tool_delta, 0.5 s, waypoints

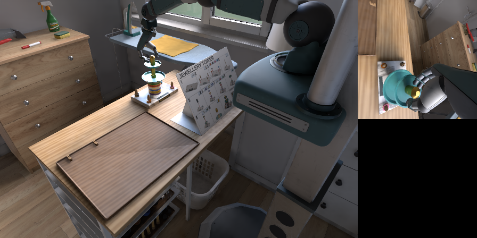R -142 482 1147, 43 88 19, -90 42 11, 36, tips 15 21 124, 24 72 125, 7 72 125. Base. Camera 1534, 0 61 79, 100 0 0

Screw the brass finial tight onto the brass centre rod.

R502498497503438381501t500500500i500500500m500500500 B500500500
